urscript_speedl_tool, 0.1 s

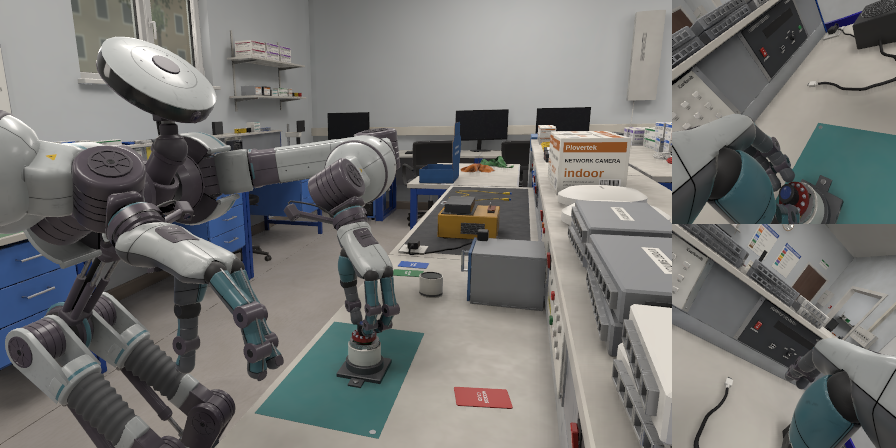R -133 265 507, 21 95 -24, 77 -31 -56, 119, tips 21 -14 152, 30 130 154, 6 130 154. L 42 362 822, -1 100 -1, -56 0 83, 27, tips 21 -34 153, 34 -82 155, 9 -81 155. Base. Camera 458, -1 22 97, 100 2 0

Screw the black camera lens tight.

speedl(in_tool([0.000, 0.000, 0.000, 0.00, 0.00, 0.00]), a=5) # right
rq_move(0) # right
set_thumb([0.000, 0.000, 0.000]) # right
set_index([0.000, 0.000, 0.000]) # right
set_middle([0.000, 0.000, 0.000]) # right
speedl(in_tool([0.004, -0.001, 0.003, 0.02, 0.01, -1.80]), a=5) # left
rq_move(197) # left
set_thumb([0.000, 0.000, 0.000]) # left
set_index([0.000, 0.000, 0.000]) # left
set_middle([0.000, 0.000, 0.000]) # left
set_base([0.000, 0.000, 0.00])
